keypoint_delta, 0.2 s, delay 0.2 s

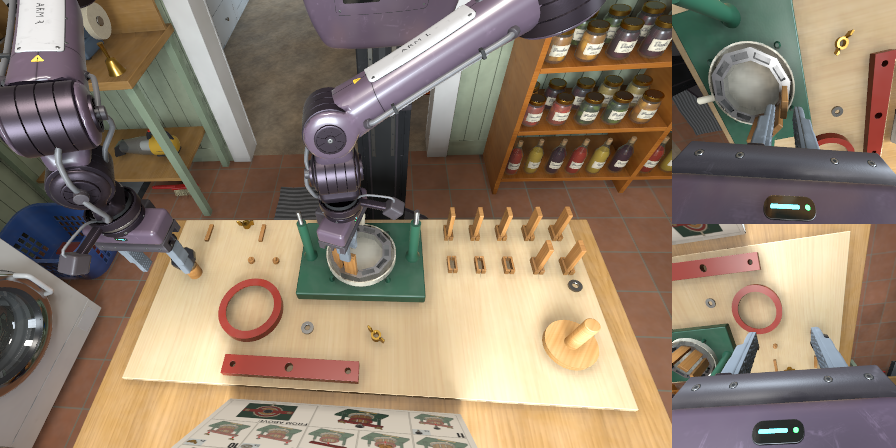R -337 485 312, 0 100 0, -99 0 11, 65. L -40 578 381, 0 100 0, -39 0 -92, 22. Base. Camera 728, -9 79 61, 99 11 0

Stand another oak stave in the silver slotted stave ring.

R500500500 L570477488487501499513501503 B500500500
